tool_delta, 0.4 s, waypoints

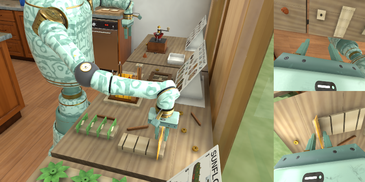R 114 581 622, 0 100 1, -97 0 26, 24. L -52 427 1501, 2 100 1, -34 1 -94, 64. Base. Camera 1468, 1 51 86, 100 -3 0

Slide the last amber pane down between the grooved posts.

R500500500500500500476 L500500500 B500500500
